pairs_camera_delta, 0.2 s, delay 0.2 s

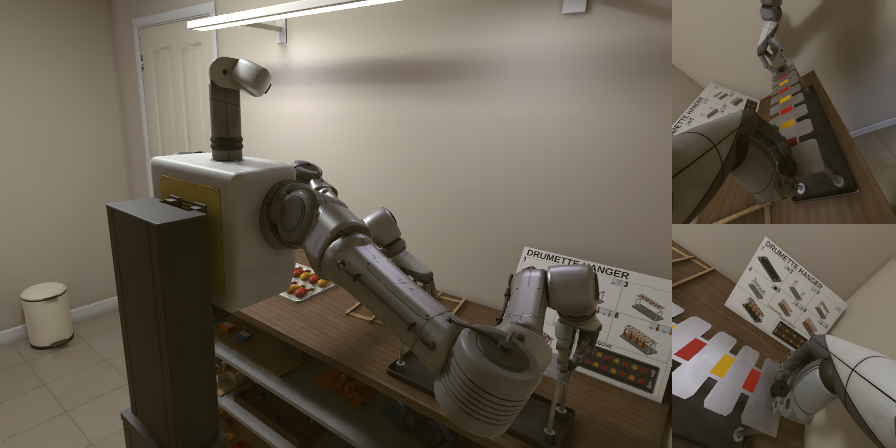R 483 288 913, -3 96 26, 73 -15 66, 20, tips 16 32 134, 26 69 135, 6 68 135, -11 45 61. L 202 217 1147, -3 96 28, -91 -14 38, 34, tips 14 -26 134, 25 -76 135, 7 -76 135, -11 -44 71. Base. Camera 691, 2 -96 -27

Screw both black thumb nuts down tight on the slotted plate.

R: position x=+2 y=+0 z=+1 rotation rx=-0.6 ry=+45.0 rz=+11.6 grip=+1 thumb thumb_x=+0 thumb_y=-1 thumb_z=+0 index index_x=+0 index_y=+1 index_z=+0 middle middle_x=+0 middle_y=+1 middle_z=+0 ring ring_x=+0 ring_y=-1 ring_z=+0 | L: position x=+2 y=+0 z=+0 rotation rx=+1.3 ry=-42.4 rz=-12.9 grip=-8 thumb thumb_x=+1 thumb_y=-4 thumb_z=+0 index index_x=+0 index_y=+4 index_z=+0 middle middle_x=+0 middle_y=+4 middle_z=+0 ring ring_x=+0 ring_y=+0 ring_z=+0 | base forward=+0 left=+0 turn_left=+0.0
